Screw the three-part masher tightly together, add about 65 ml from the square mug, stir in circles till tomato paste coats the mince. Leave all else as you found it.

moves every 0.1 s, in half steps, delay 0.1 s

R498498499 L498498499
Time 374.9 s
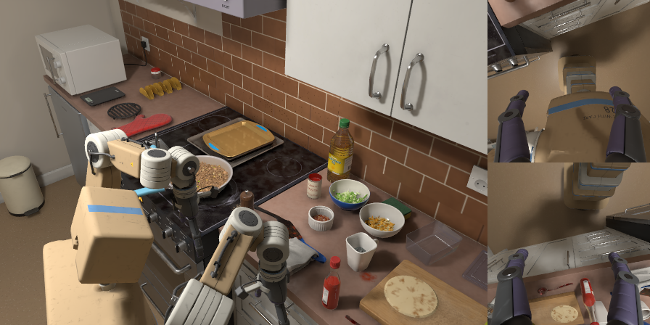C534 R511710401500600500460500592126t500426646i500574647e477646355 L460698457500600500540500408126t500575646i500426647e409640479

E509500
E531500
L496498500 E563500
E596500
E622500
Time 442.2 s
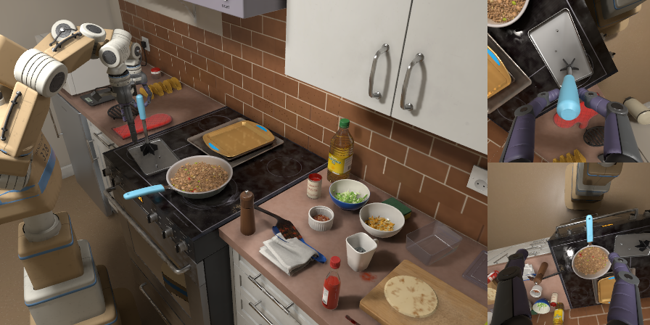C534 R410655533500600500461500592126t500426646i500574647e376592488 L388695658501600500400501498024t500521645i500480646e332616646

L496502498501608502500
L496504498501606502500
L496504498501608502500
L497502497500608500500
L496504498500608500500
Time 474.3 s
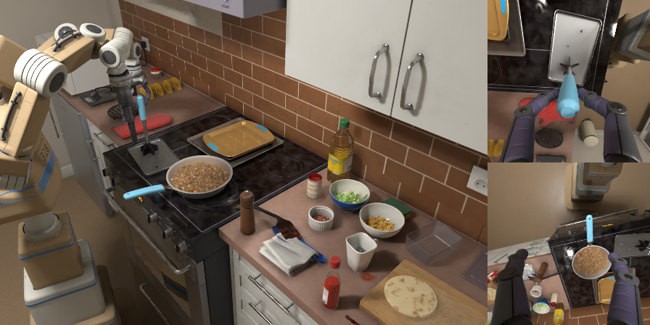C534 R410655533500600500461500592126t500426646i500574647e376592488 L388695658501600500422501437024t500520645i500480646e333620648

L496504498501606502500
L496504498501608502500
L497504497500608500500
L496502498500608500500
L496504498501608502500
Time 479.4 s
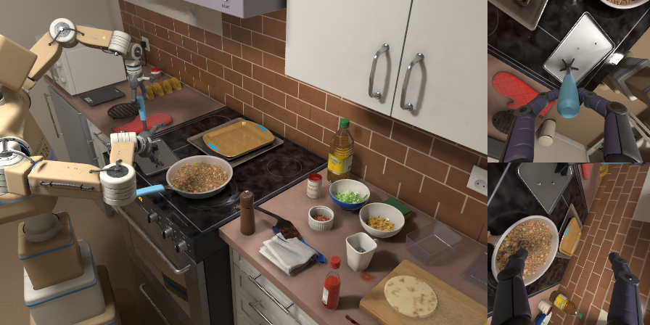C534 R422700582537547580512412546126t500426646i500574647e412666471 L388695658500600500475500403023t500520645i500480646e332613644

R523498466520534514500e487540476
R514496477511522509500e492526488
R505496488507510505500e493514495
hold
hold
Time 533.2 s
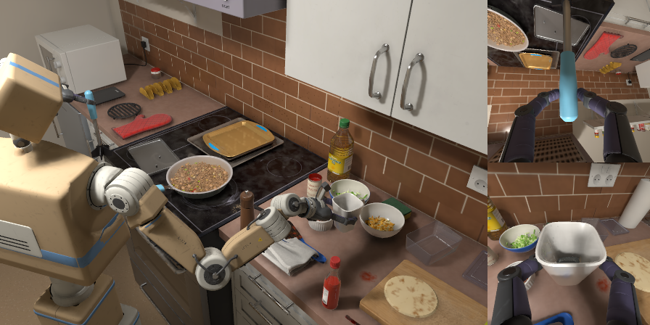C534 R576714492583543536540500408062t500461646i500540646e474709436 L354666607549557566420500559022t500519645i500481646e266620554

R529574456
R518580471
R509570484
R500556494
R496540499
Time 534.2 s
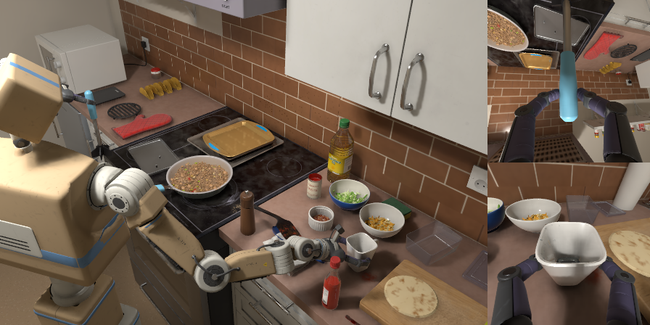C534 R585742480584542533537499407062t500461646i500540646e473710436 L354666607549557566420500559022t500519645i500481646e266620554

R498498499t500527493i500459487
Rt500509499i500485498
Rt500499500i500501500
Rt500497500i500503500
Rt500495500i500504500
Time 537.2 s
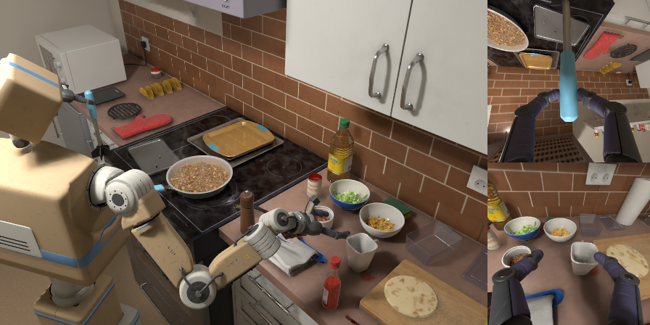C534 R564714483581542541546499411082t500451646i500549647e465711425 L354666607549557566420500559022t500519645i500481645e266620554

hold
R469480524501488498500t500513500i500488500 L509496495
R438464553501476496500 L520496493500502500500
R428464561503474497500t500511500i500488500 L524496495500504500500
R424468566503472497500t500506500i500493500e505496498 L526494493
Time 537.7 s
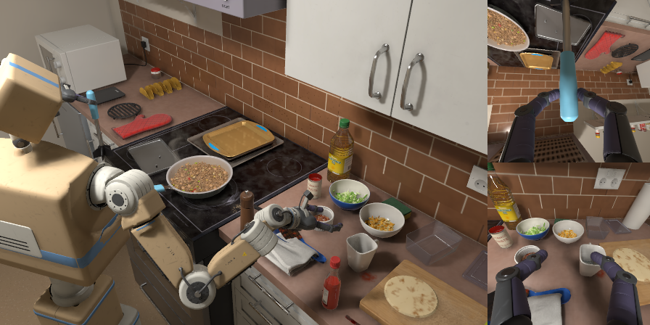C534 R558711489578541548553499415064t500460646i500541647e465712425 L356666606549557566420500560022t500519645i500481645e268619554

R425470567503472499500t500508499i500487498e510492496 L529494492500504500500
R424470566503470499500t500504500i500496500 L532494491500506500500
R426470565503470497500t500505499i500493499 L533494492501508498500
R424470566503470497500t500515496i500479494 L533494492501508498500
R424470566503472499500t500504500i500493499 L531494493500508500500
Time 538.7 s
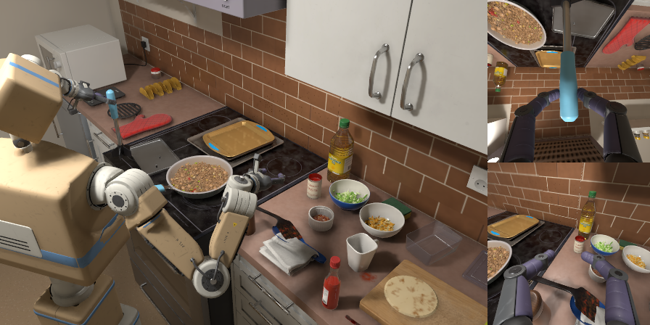C534 R518696527544535583588500453042t500470646i500529647e474707429 L376664603557558559428500570022t500519645i500481645e282618558

R416478559503470499500 L533496492500508500500e527496502
R417482555504472500500 L533496492500510500500e524500503
R415484554504472500500 L533498492501510498500
R412486553504470500500 L532498491501508498500
R411488550504470500500 L532498491500508500500
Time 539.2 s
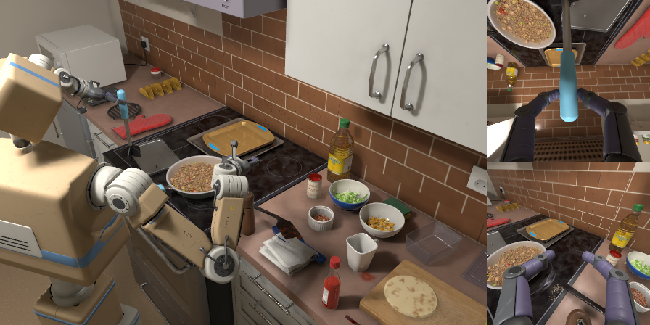C534 R495692543522532592597500477044t500469646i500529647e479704438 L386664602562557554435500576022t500519645i500481645e288618559

R410490548504472500500 L533498492500508500500
R408492545504472500500 L533500492501508498500
R407494544504472500500 L532500491501508498500
R405498543504470501500 L532500491500508500500
R407500542504470501500 L532502491500508500500
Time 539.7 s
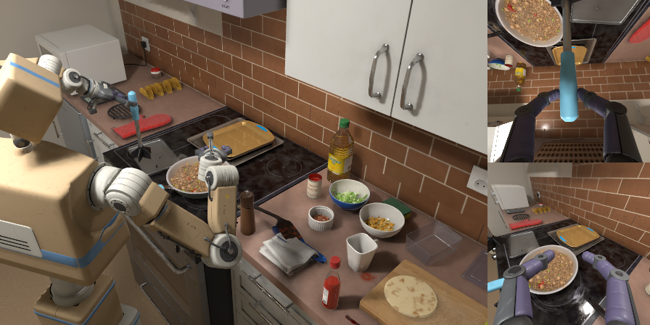C534 R470690557497529596600500503044t500469646i500530647e479706450 L396665600566557549441500580022t500519645i500481645e295619560

R406500540504472501500 L529502492
R406498540504474501500 L525502493501502498500
R404498541504476500500 L522502494501502498500
R403498543502478501500 L517502494500504500500
R406498540502484501500e450516564 L509500495
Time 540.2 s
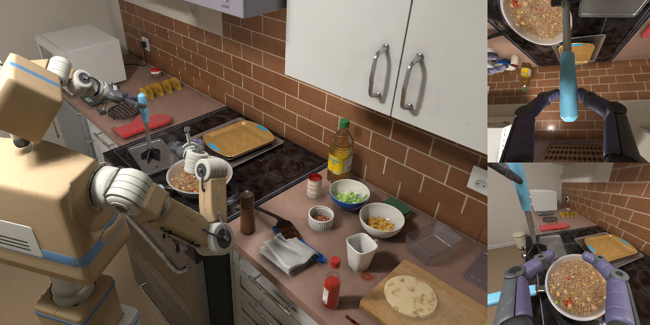C534 R444691569473526593596500528044t500469646i500530647e473710466 L405666598568557546444500583022t500519645i500481645e302621560

R406500540502490501500
R412500536
R420498532
R436498524
R457498515
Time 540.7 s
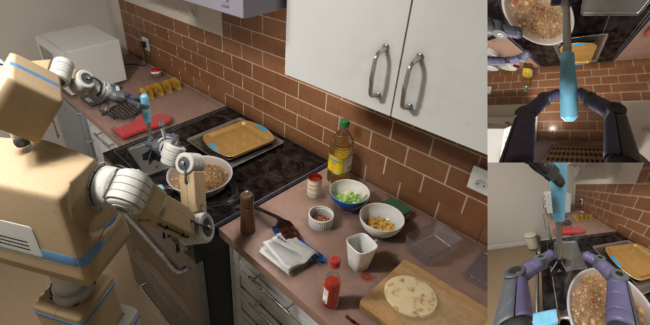C534 R419692580465525590593501536044t500469646i500530647e457714481 L406667598569557545445500584022t500519645i500481645e304621560

R478498506 L499496497
hold
hold
hold
R499496497
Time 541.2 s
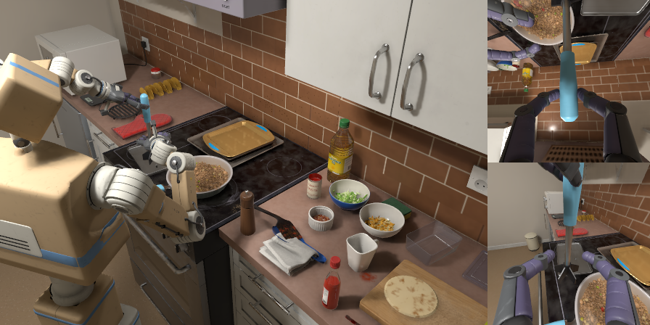C534 R414692583465525591593500536044t500469646i500530647e453715483 L407667598569557545445500584022t500519645i500481645e304621560

hold
hold
R500498496
hold
hold
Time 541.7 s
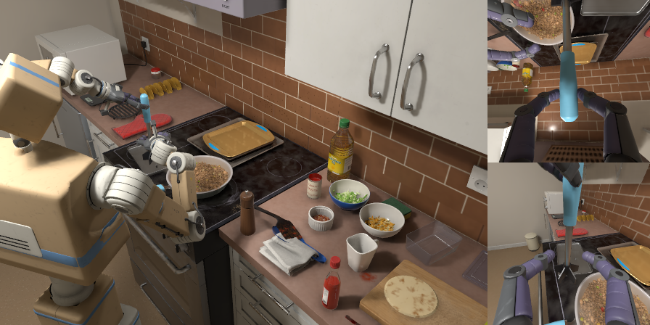C534 R414692583465525591593501536044t500469646i500530647e453715483 L406667598569557545445500584022t500519645i500481645e304621560

hold
E508500
E530502
E562505
E594509
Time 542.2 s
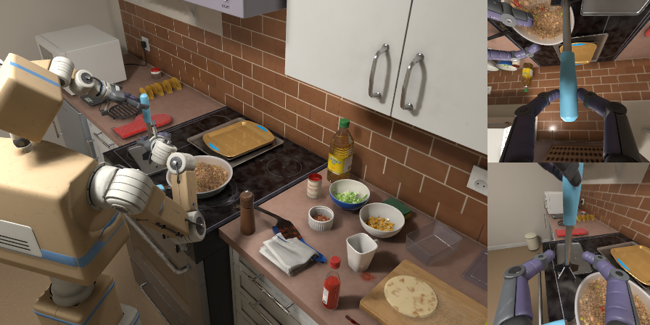C534 R414692582465525591593501535044t500469646i500530647e453715483 L406667598569557545445500584022t500519645i500481645e304621560

E619511
E632512
E631512
E615511
E586508
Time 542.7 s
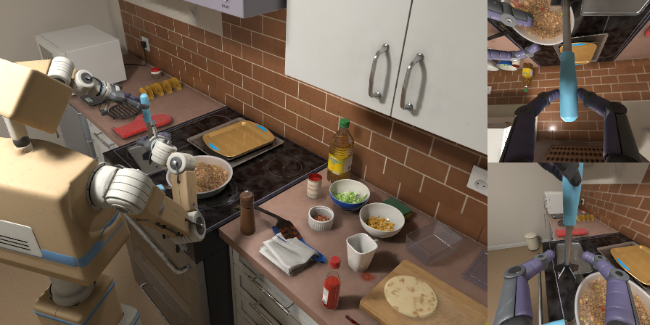C534 R414692582465525591593501535044t500469646i500530647e453715483 L406667598569557545445500584022t500519645i500481645e304621560

E551505
hold
hold
hold
hold
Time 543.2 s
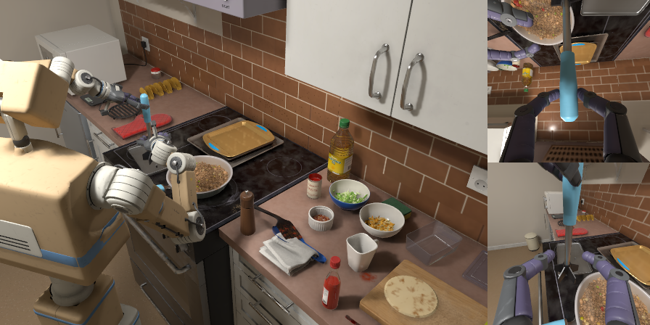C534 R414692582465525591593501535044t500469646i500530647e453715483 L406667598569557545445500584022t500519645i500481645e304621560

hold
hold
B500500499
B503504491
B507510478
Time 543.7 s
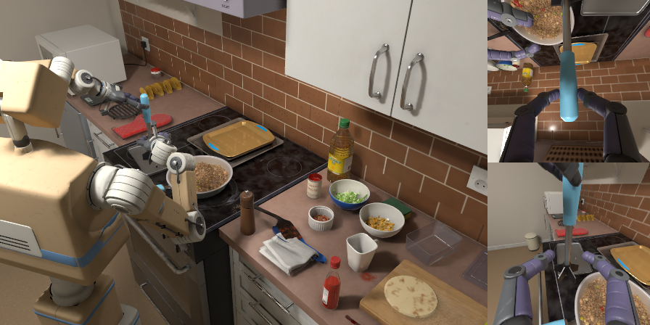C534 R414692582466525591594501535044t500469646i500530647e453715483 L407667598569557545445500584022t500519645i500481645e304621560

B512516465
B516522452
B520526442
B523530433
B524531428
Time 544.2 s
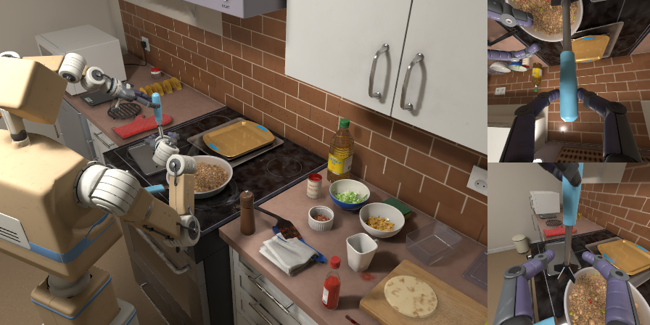C534 R424692583479525595598501521044t500469646i500530647e447715479 L419667600575557534458500591022t500519645i500481645e312621578

B525531428
B524530431
B522529435
R498496497 B520526442
B516520455
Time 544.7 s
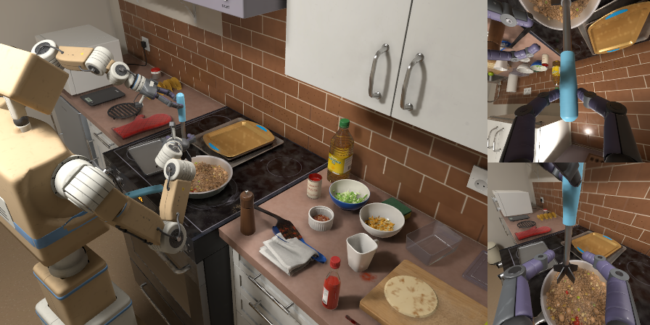C534 R442692581505525597600501495044t500469646i500530647e437715473 L441667598581557513484500599022t500519645i500481645e332621605

B511515467
B506509480
hold
hold
hold
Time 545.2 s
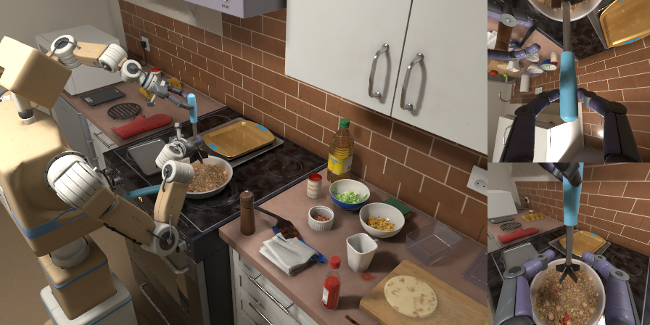C534 R448692579516525596599500484044t500469646i500530647e432715472 L450667596582557504495500600022t500519645i500481645e342621614

hold
hold
hold
hold
hold
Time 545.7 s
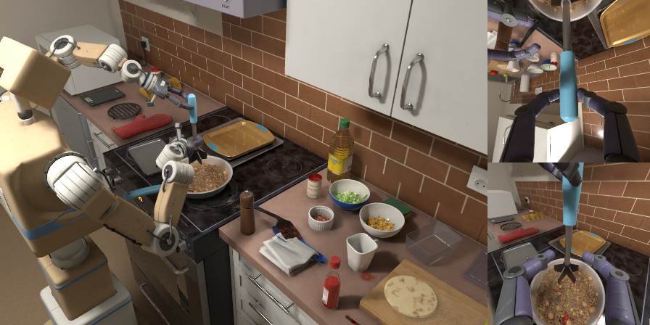C534 R449692578515525596599501484044t500469646i500530647e432715472 L450667596582557504494500600022t500519645i500481645e342621614

hold
hold
R500502514t500505500i500495500 L497498500
R502506528
R503510538t500505500i500495500
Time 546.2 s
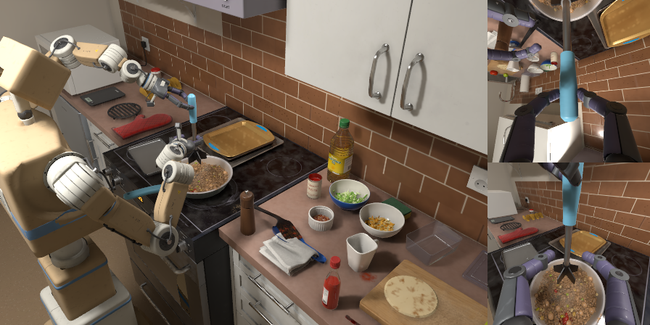C534 R449692580515525596599501484042t500470646i500529647e432715473 L450667595582557504494500600022t500519645i500481645e342621614

R501512545t500506498i500490497
R501510540t500501500i500499500
R502506534
R502506528
R499506523 L497496497
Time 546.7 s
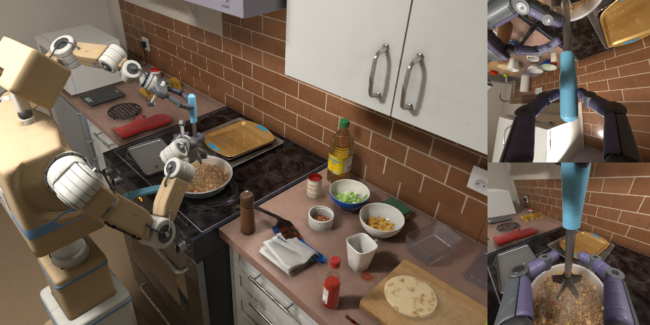C534 R450696591515525596599501484030t500476646i500522646e429714480 L450667596582557505494500600022t500519645i500481645e342621614

R498502513 Lt500470485i500544473
hold
hold
hold
hold
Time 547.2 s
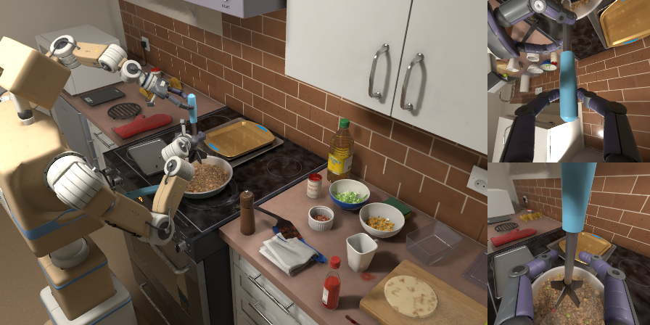C534 R450697594515525596599501484032t500475646i500524647e428714482 L450667595582557504494500600022t500519645i500481646e342621614

hold
hold
hold
R500496497t500502500i500498500
R501496499t500505500i500495500
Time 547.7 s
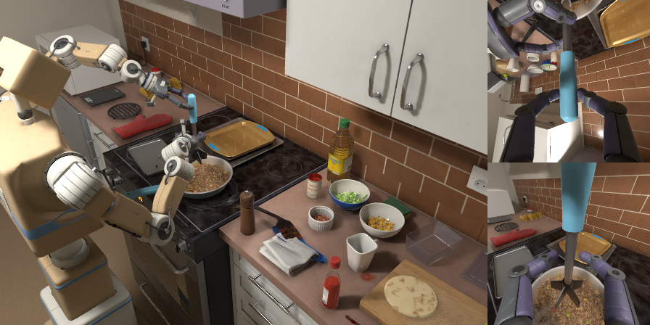C534 R450697594516525596599501484032t500475646i500524647e428714482 L450667595582557504494500600022t500519645i500481646e342621614

hold
Rt500505500i500495500
Rt500505500i500495500
Rt500505500i500495500
Rt500505500i500495500
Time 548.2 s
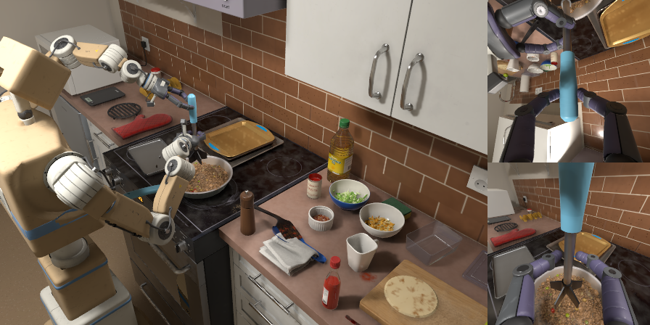C534 R451697594516525596599500484019t500482646i500518647e428714482 L450667595582557504494500600022t500519645i500481646e342621614

R497500497t500505500i500495500 L494500497
R483516497t500505498i500492497 L482516498
R468534495t500516492i500475487 L468534497
R456548491t500527484i500461474 L455548493
R451558486t500530482i500458470 L451556486
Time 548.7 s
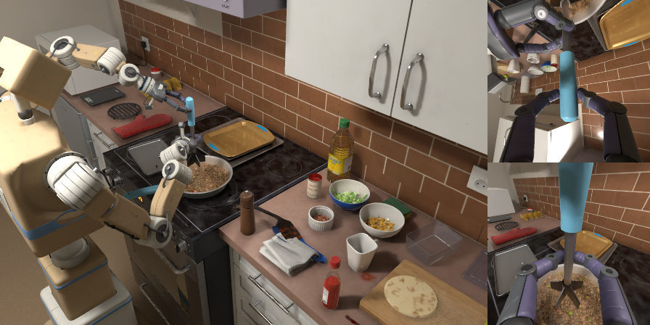C534 R448701594515525596599501484010t500487646i500513646e425716480 L447671595582557504494500600022t500519645i500481645e340623617

R454558480i500458471 L454558480
R464552473 L464552473
R489542456 L489542456e526514490
R513538441 L515538440e551510469
R535532443 L535532443e556516464
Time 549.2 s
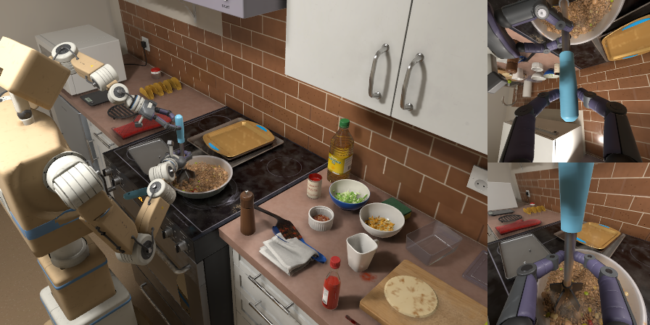C534 R438716588516525596599500484008t500488645i500512645e414724469 L437686589582557504494501600022t500519645i500481645e340629620

R547530459 L547530459e555526465
R553524481 L552524482e542524472
R555518498 L551518499
R556510516 L552510517
R553506533 L547506536
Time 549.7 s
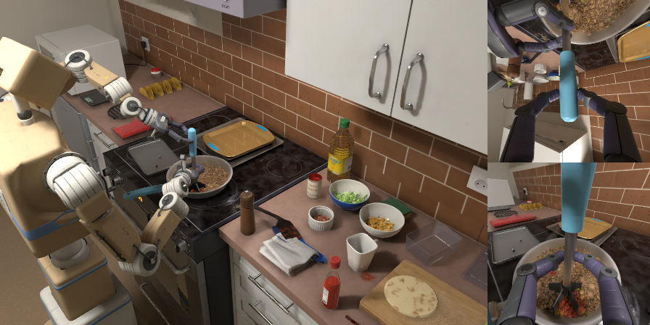C534 R451723579515524596599501484008t500488645i500512645e420723461 L450693580582557505494500600022t500519645i500481645e353634611

R539504548t500529482i500464475 L532506555
R522498556t500526484i500469477 L515504566
R498494559e512482554 L492500565
R478494559t500494503i500504505 L474498563t500469484i500542475
R460496545 L460498551
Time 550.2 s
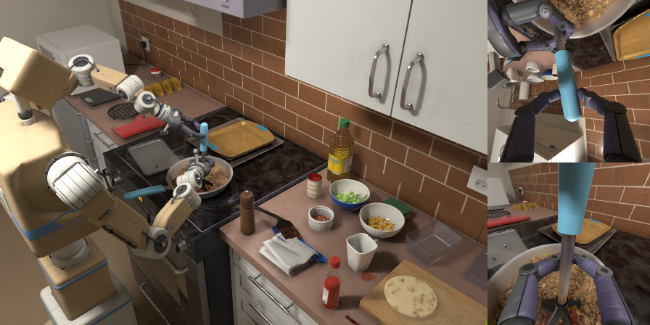C534 R459725592515524596599501484000t500493643i500502642e426718474 L458695593582557504494502600022t500521646i500482644e352638614

R467496526i500502504 L466498531e475494520
Rt500507497i500493496 Lt500468482i500540477
Rt500501500i500499500
Rt500504500 L500498497500500500500
R499496499t500503501
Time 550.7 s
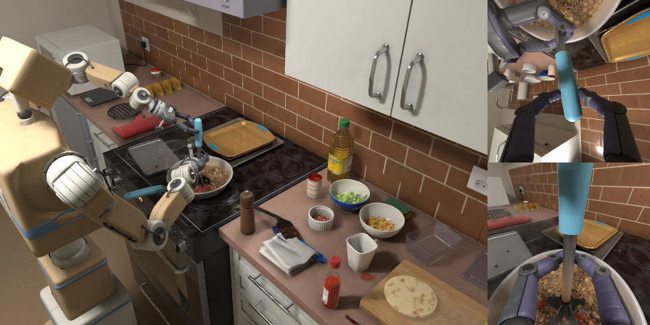C534 R454725599516525596599500484000t500490645i500503645e423718479 L453695600582557504494502600022t500521646i500483644e346638619

Rt500505500
Rt500503499i500496499
Rt500508496i500488495
Rt500503498i500493497
Lt500467482i500539478
